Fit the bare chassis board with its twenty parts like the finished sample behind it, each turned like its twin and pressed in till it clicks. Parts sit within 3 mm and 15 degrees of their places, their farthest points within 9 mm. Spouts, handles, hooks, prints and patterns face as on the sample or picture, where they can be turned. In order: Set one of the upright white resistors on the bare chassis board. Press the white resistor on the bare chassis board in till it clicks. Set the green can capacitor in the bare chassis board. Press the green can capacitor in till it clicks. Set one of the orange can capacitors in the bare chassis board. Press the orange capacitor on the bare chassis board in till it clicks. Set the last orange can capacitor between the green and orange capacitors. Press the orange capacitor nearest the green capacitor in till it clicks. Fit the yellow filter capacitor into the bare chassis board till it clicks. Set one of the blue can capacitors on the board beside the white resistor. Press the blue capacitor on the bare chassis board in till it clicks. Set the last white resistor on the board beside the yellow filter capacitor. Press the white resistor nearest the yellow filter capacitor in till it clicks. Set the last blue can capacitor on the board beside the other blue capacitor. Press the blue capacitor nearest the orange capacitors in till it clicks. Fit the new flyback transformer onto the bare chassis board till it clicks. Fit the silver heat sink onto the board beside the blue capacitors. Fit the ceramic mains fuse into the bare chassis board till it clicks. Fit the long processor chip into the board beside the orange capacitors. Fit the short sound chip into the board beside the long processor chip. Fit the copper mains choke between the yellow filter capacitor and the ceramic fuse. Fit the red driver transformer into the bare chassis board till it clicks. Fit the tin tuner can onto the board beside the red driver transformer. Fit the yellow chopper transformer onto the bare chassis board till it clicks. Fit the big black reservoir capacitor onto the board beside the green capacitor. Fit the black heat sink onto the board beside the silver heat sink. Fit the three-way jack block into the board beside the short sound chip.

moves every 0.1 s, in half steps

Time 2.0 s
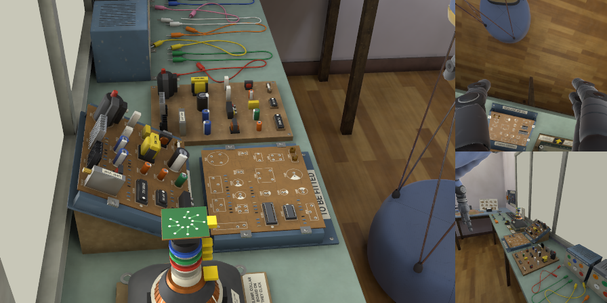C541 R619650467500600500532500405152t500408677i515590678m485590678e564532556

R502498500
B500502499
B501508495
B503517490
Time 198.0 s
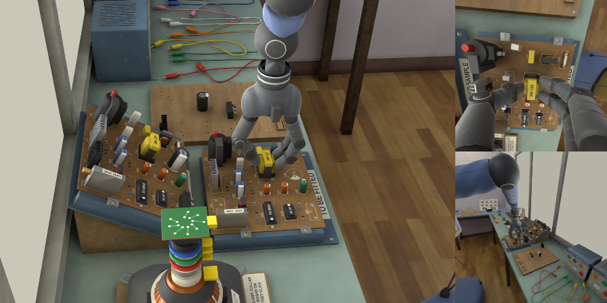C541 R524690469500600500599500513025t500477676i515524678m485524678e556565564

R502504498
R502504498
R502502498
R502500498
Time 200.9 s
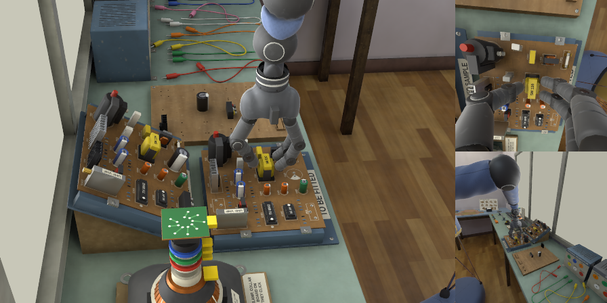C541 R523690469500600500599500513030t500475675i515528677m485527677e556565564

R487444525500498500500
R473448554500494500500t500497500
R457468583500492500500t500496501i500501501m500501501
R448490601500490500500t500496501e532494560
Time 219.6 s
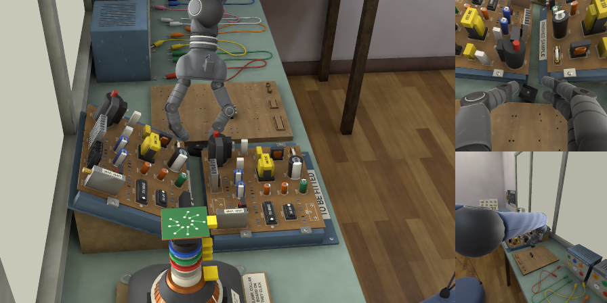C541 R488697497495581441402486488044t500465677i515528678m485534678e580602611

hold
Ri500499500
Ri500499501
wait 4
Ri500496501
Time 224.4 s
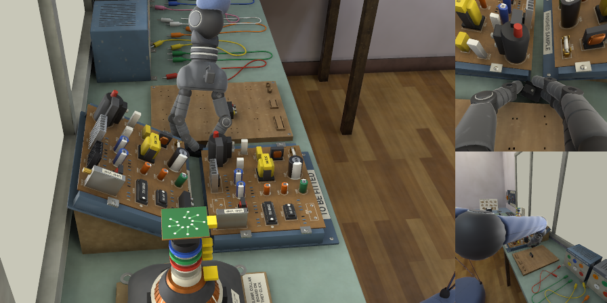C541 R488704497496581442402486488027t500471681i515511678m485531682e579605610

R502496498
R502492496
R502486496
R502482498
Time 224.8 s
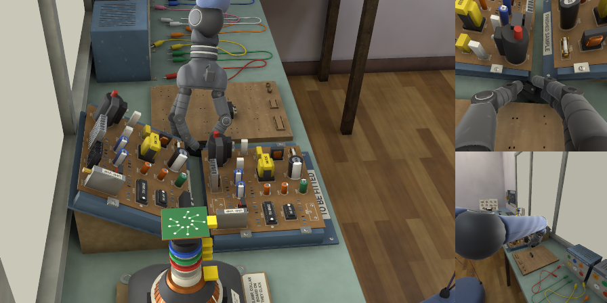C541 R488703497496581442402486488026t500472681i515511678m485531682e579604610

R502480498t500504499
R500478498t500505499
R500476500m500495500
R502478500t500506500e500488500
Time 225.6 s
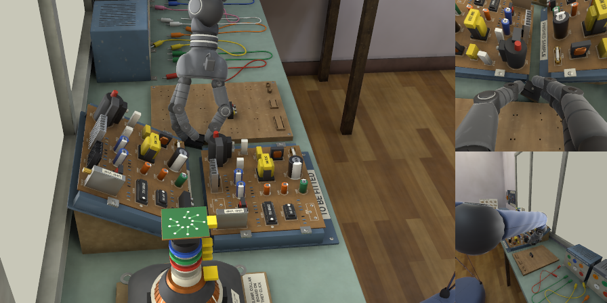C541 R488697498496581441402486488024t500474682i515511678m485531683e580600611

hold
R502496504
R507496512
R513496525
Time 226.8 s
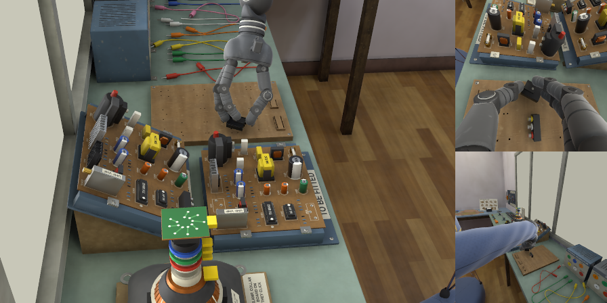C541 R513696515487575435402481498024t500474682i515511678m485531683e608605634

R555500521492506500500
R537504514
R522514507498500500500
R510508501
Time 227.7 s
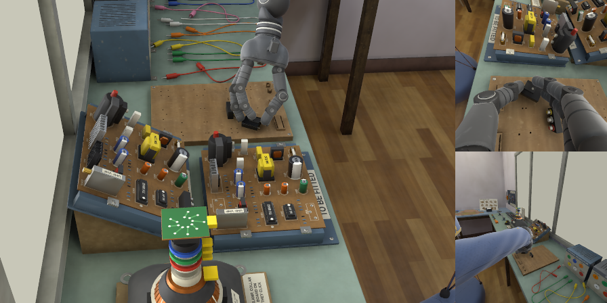C541 R520698518486572433402481500024t500474682i515511678m485531683e618607640

R502508498
R502508498
R500504498
R500502498
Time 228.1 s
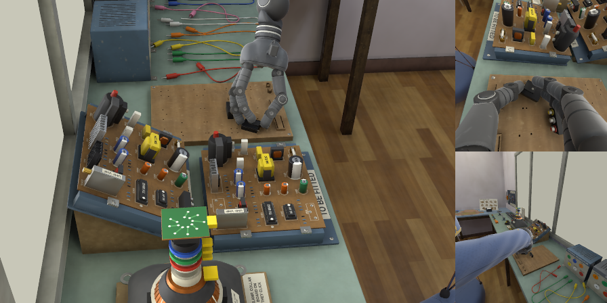C541 R520700518486572432402481500024t500474682i515511678m485531683e618608640

R502502498
hold
hold
Rt500502499m500496499
R502498498t500499500m500499500
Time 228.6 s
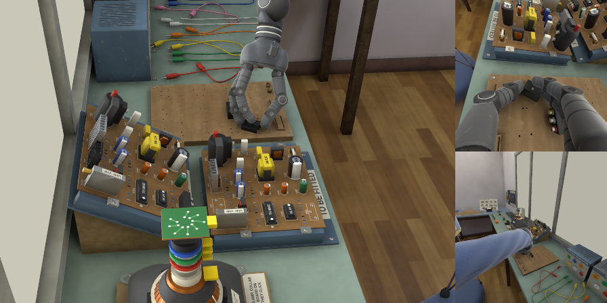C541 R520700518486572432402481500024t500474682i515511678m485532683e618609640

Rt500498500i500502500m500502500
Rt500497500i500503500m500503500
Rt500496499i500505500m500504499
Rt500494498i500509500m500503498
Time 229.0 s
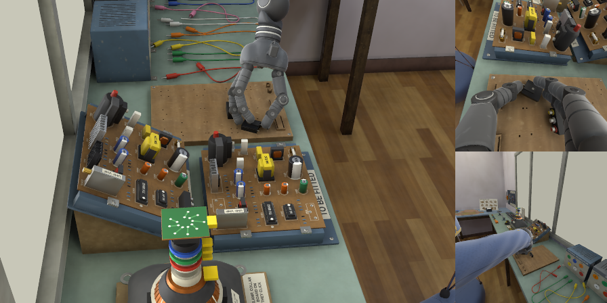C541 R520700518486572432402481500031t500471681i515514678m485535683e618609640

Rt500490496i500516500m500505497
Rt500487495i500519500m500506497
Rt500493497m500501497
Rt500500499m500497498
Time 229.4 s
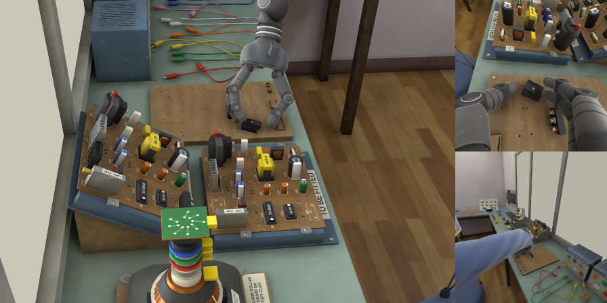C541 R520701518486572433402481500053t500460676i515533678m485538679e618609640

Rt500504500m500496499
hold
R502496498
Rm500499500
R502494498
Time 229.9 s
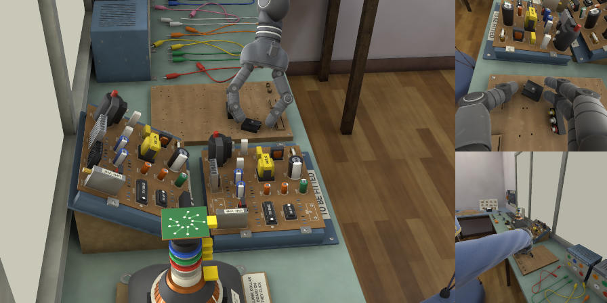C541 R520700518486572433402481500049t500464676i515535678m485535678e618609640

R500490498
R500482498500498500500
R500472498500494500500
R498470500500482500500
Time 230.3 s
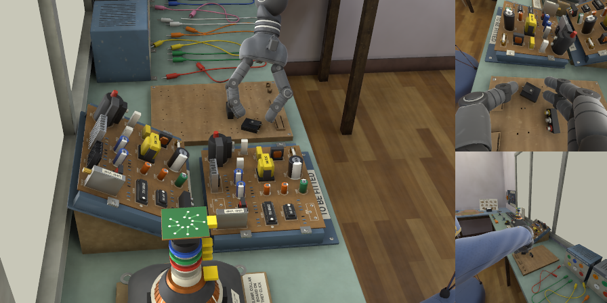C541 R520696518488572432402481496049t500464676i515535678m485535678e617607640

R494478500502466500500
R488486499502454500500e426464460
R486492499502446500500
R486494499502442500500
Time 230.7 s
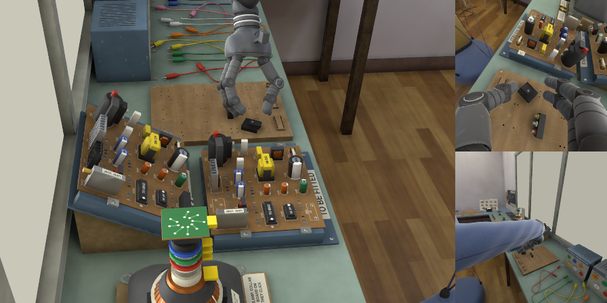C541 R518694518513573433410480462048t500464676i515535678m485535678e604600632

R486494499504438498500
R486494497504438498500
R488494495504442500500
R490494497504448500500
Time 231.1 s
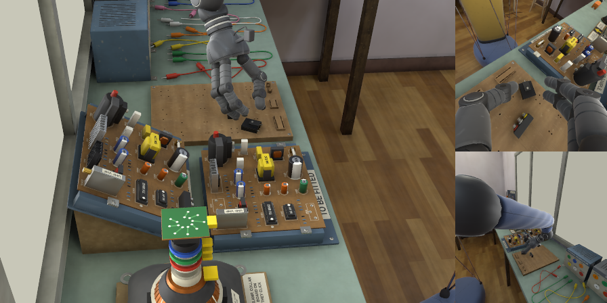C541 R516694519537573443431481430048t500464676i515535678m485535678e581588612

R492492498504450500500
R492494496504452498500
R492496496504454500500
R492498496504454500500
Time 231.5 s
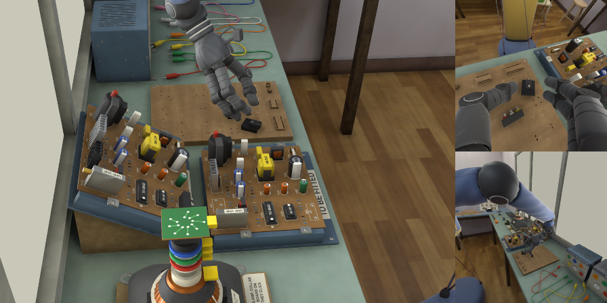C541 R514693519555574461460482410048t500464676i515535678m485535678e564575586

R494498496504462500500
R496502494504474500500
R500504500504484500500
R502506500
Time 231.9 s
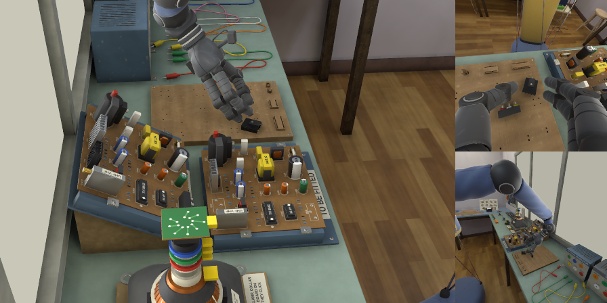C541 R513694519562574475480484403048t500464676i515535678m485535678e555569566

hold
hold
hold
hold
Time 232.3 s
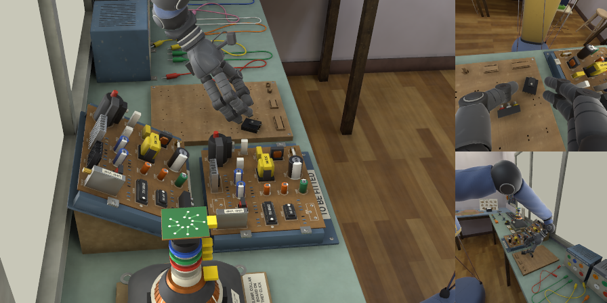C541 R513694519562574475480484403048t500464676i515535678m485535678e555569565

hold
R504498498
hold
hold
R504498498i500499500m500499500
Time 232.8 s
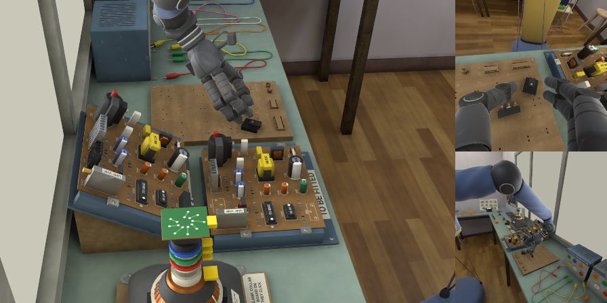C541 R513694519562574475480484403048t500464676i515535678m485535678e555569565

R506506496500498500500t500504500i500495500m500495500
R510514495
R510520493500498500500t500501500i500500501m500499500
R508522496t500503500i500498500m500497500
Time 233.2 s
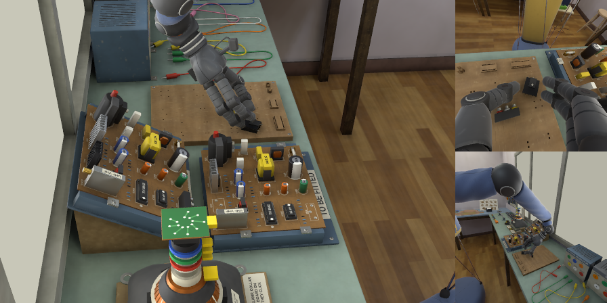C541 R515698518563574476482484403042t500467676i515532678m485531678e555572566

R506518496500498500500t500502501i500499500m500499500
R506512496t500503499i500496499m500496499
R504508496t500500501i500499500m500501500
R504504498t500499500m500501500
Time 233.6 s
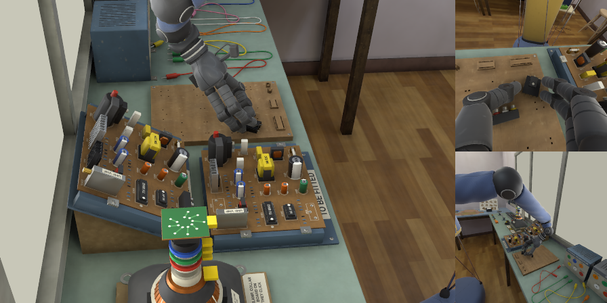C541 R515702518563574476482484403037t500469676i515529678m485529678e554574565

R502500498i500501500
R502500498t500499500
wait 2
Ri500495500m500495500
R502498500
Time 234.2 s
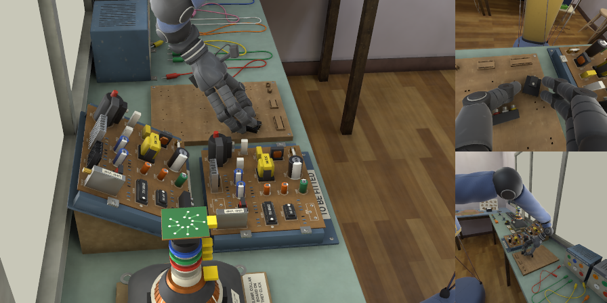C541 R515702518563574476482484403037t500469676i515529678m485529678e554574565

Ri500495500m500495500
Ri500495500m500495500
Ri500495500m500495500
Ri500495500m500494500
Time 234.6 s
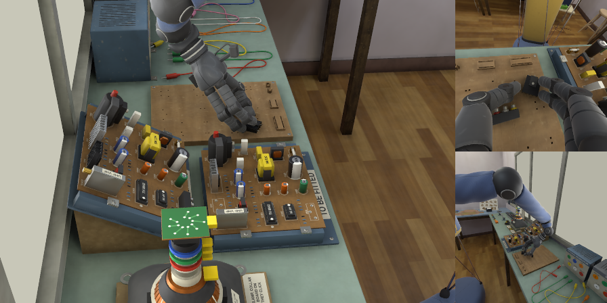C541 R515701518563574476482484403033t500469676i515522678m485526678e554574565

Ri500495500m500499499
Ri500495500m500499499
Ri500495500
Ri500495500m500499500
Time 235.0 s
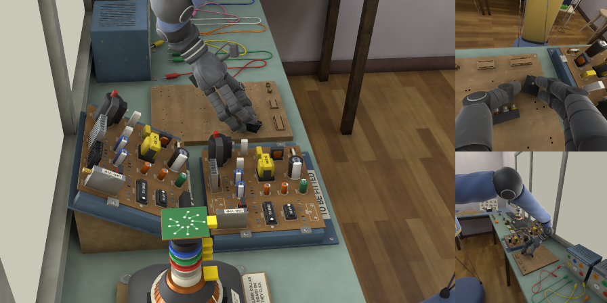C541 R515701518563574476482484403029t500469676i515516678m485525678e554574565

Ri500495500
Ri500495500
Ri500495500
Ri500495500
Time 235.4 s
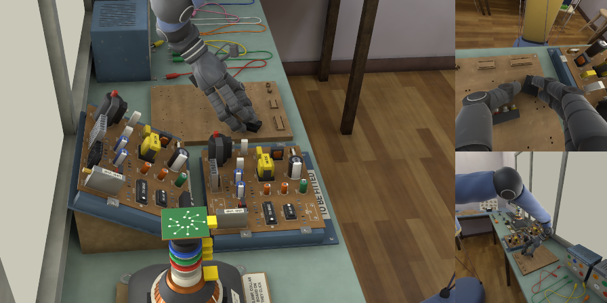C541 R515701518563574476482484403027t500469676i515511678m485525678e554574565

Rt500502499i500498499m500498499
Rt500508498i500495498m500494498
Rt500513496i500492496m500490497
Rt500513496m500491497
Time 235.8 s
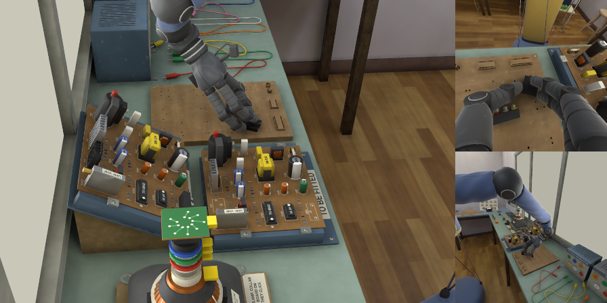C541 R515702518563574476482484403018t500473675i515506676m485522677e554574565

Rt500509498i500495498m500492498
Ri500497499m500490497
Rt500508498m500489497
Rt500510497i500498499m500488497
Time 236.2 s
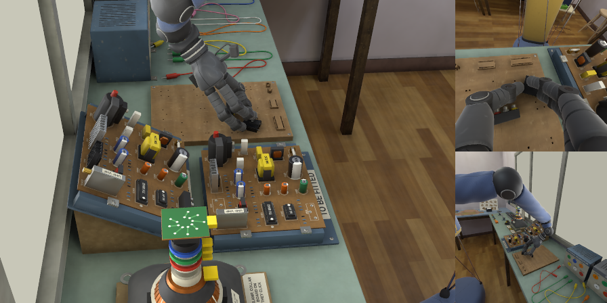C541 R515702518563574476482484403014t500475675i515501674m485522677e554574565

Ri500498500
hold
hold
Rm500487497
hold
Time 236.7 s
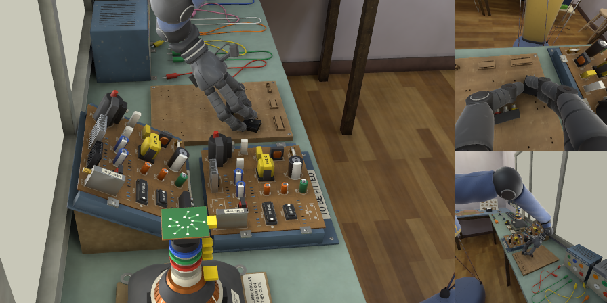C541 R515701518563574476482484403013t500475675i515499674m485522678e554574565

R502498496
R504494496
R504490498
R502486498t500506499i500502501m500489497
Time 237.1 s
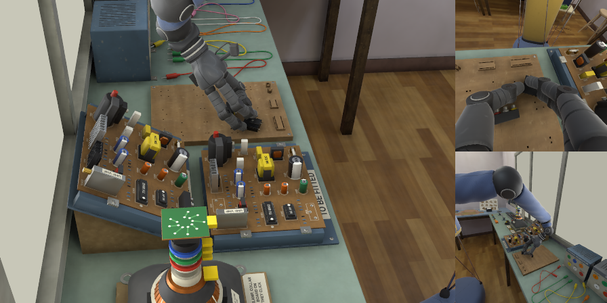C541 R515700518563574476482484403013t500475675i515499674m485523678e554574566

R502480498t500502500i500504502m500492497
R504476498i500504502
R506476498
R506478498t500505498m500493498e502480492
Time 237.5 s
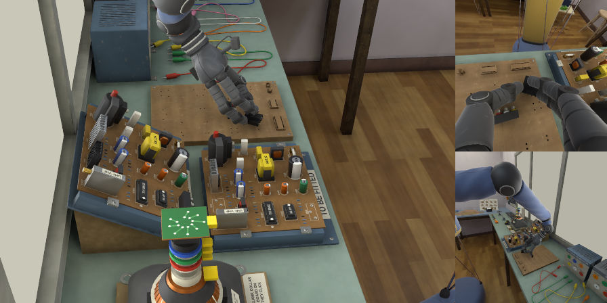C541 R515697518563574476482484403016t500473676i515502676m485521678e555571566

R506484500
hold
R502496498
hold
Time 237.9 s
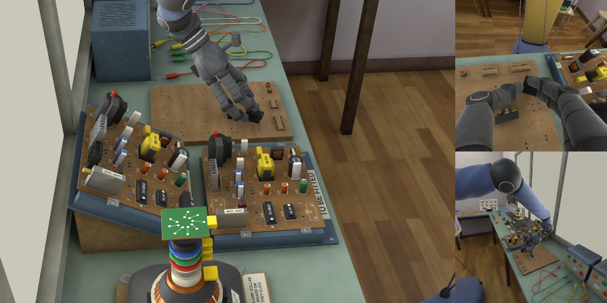C541 R516695518563574476482484403016t500474676i515502676m485522678e555568566

R502498498
R504498498500500504500
R504498498500498508500
R506496498503496518500
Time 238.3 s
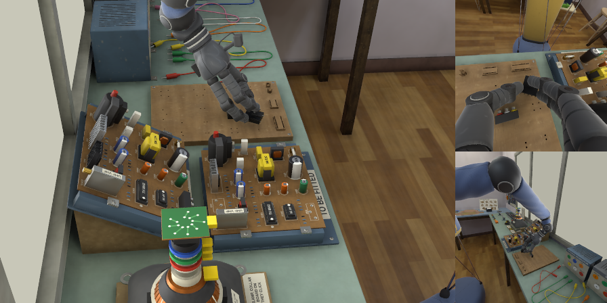C541 R516695518561576477483483403016t500474676i515502676m485522678e557568569

R508494496506492530500
R508494498504490540500t500506499i500499500m500492498
R510494495505490546500t500507498i500498499m500491497
R510494493505490550500t500509498i500497499m500490497e557472579
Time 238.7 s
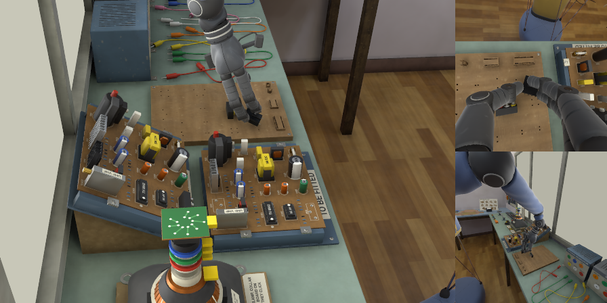C541 R517695518535593485497485401015t500474676i515501676m485522678e567563586

R510496493507490552500t500510497i500497499m500489497e554472569
R510496493507490552500t500511496i500497498m500488496e552480563
R510496493505488550500m500487495e547486555
R510498495505488550500t500511496i500497499m500485495
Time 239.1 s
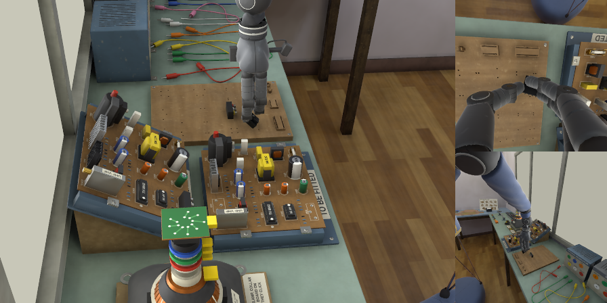C541 R518695517498600491510491401012t500475676i515498674m485522678e578557599

R512500497505490548500e539524558
R512500497507490548500e536544560
R512500497507488548500e531538548
R512502495507488550500e529532542
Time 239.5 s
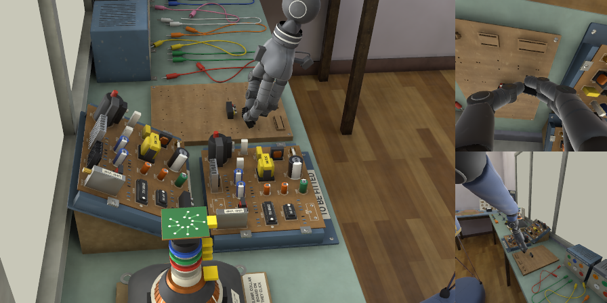C541 R519695517463593493520501402011t500475676i515496674m485522678e585562610

R510502495507488552500e529548546
R510504495505488550500e536588560
R510504497505490546500e540600562
R508506500504492536500
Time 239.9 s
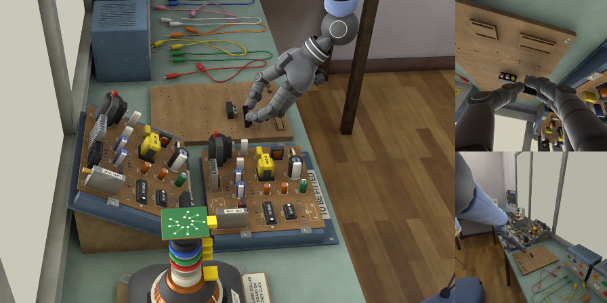C541 R520695516434575492526513404011t500475676i515496674m485522678e591576620

R506508498503494524500
R504508498503498514500
hold
R502502498t500506498i500503501m500488496
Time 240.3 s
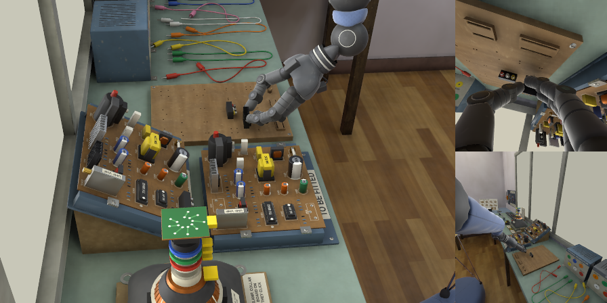C541 R520697516428569493526516405011t500475676i515496674m485522678e594583623

Rt500503499i500506502m500490497
hold
Rt500504499
Ri500501501m500491497
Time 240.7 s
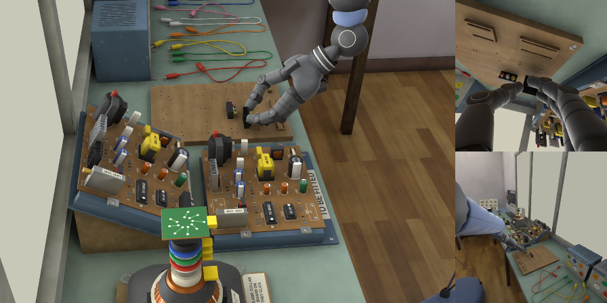C541 R520697517428569493526516405015t500474676i515502675m485521678e594584624

hold
hold
R500496496
hold
hold
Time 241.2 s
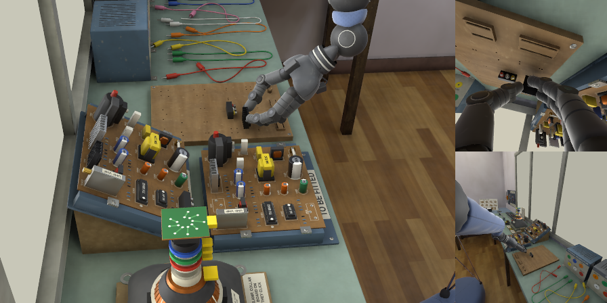C541 R520697516428569492526516405015t500473676i515502676m485521678e594584624

hold
R502500498
R502502498
R502502498
R502502498
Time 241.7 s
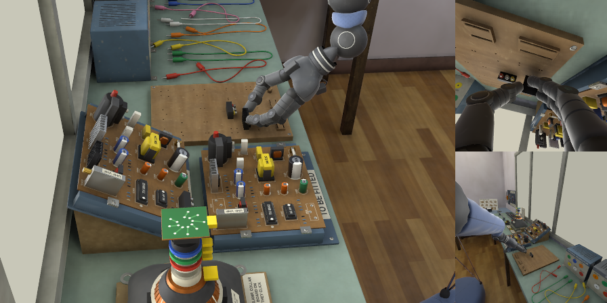C541 R520698516428569492526516405015t500473676i515502676m485521678e594585624

hold
hold
R502498496
hold
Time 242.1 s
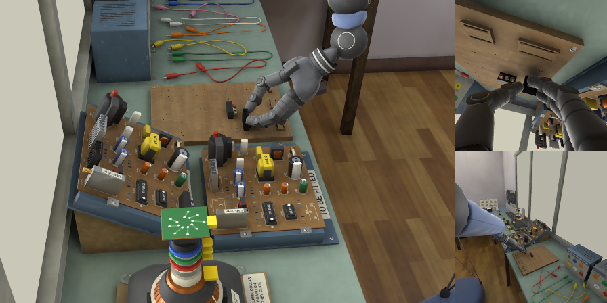C541 R520698516428569492526516405015t500473676i515502676m485521678e594585624

hold
R500498498t500504499m500494498
Rt500501500m500498500
R502498498t500499500i500501500m500501500
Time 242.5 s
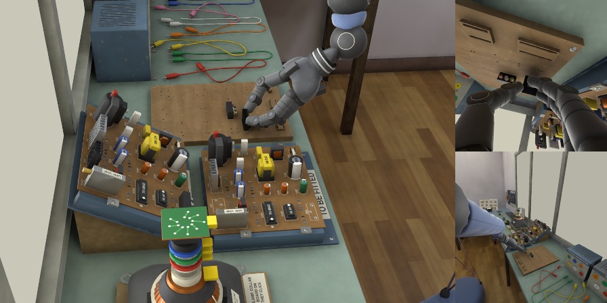C541 R520698516428569493526516405016t500473677i515502676m485522678e594585624

Rt500498500i500503500m500502500
Rt500497500i500504500m500503500
Rt500496500i500505500m500504500
Rt500491500i500520501m500509500
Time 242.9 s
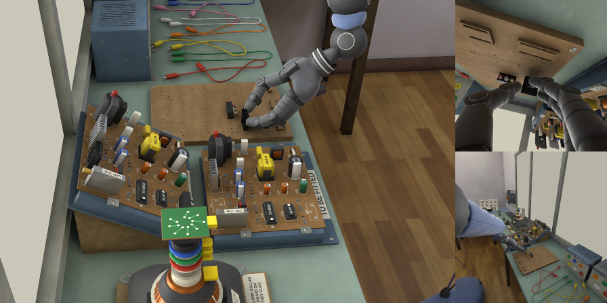C541 R520698516428569492526516405023t500470677i515506676m485525678e594585624

Rt500494500i500525502m500507500
Rt500499500
Rt500503500i500511501
hold
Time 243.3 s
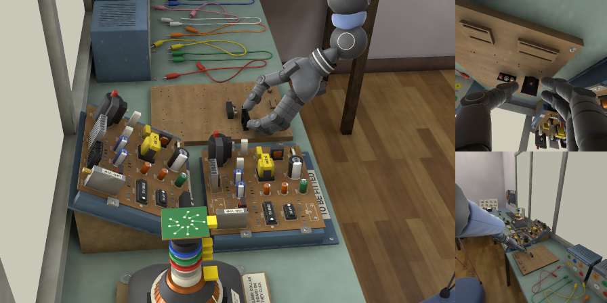C541 R520698516428569492526516405042t500465677i515529678m485532678e594585624

Ri500502500
hold
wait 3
R504490498
R506480498
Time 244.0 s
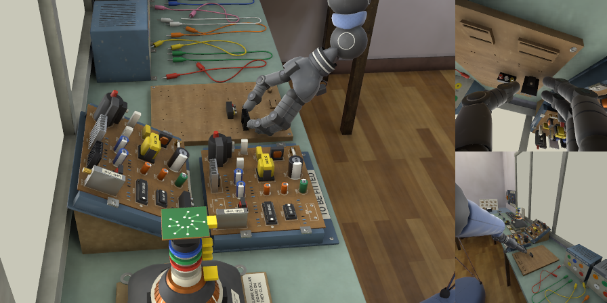C541 R520698516428569492526516405042t500467677i515531678m485532678e594585624

R510466499502496500500
R512458499504492496500e521464511
R508460500510482491500e525458513
R502468498515470487500e529458514
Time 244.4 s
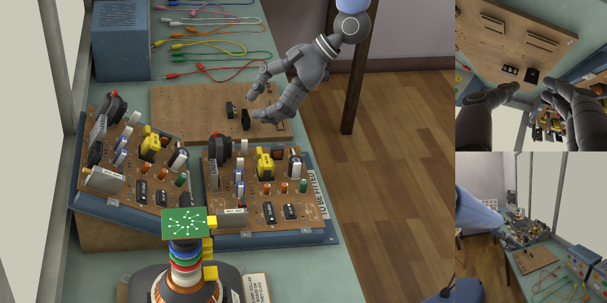C541 R522690517431571490533519408042t500467677i515531678m485532678e598578625

R496478498519460481500
R490488499523452475500
R486496499526446472500
R484498497528444472500e478456473
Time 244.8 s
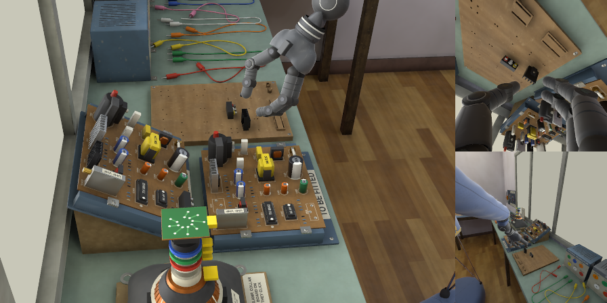C541 R520688516449584481567525430042t500467677i515531678m485532678e599569625

R482498497528444472500e464452458
R484500497528442472500e450452441
R484500495528442472500
R484500495528444472500
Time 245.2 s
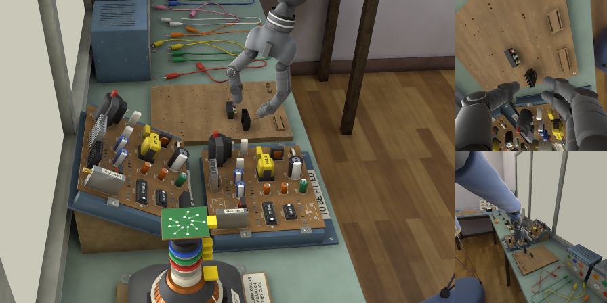C541 R517689516476596484594519471042t500467677i515531678m485532678e589558612

R486500495528446472500
R488502495525450475500
R490500495519464483500e450492431
R494500498513478489500e466514462
